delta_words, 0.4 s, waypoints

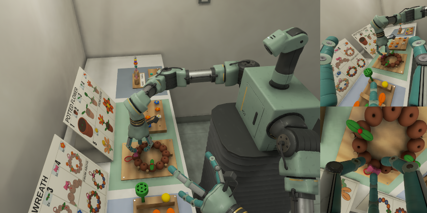R -100 801 699, 0 100 0, 9 0 -100, 37, tips 0 -27 146, 23 13 146, -23 13 146. L 73 577 401, -59 7 80, 77 -23 59, 142, tips 0 82 147, 71 -41 147, -71 -41 147. Base. Camera 871, -1 63 77, 100 1 0

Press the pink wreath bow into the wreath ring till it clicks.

R right 2 down 19 tipaway 0 open 1t500500500i500500500m500500500 L right 0 B500500500
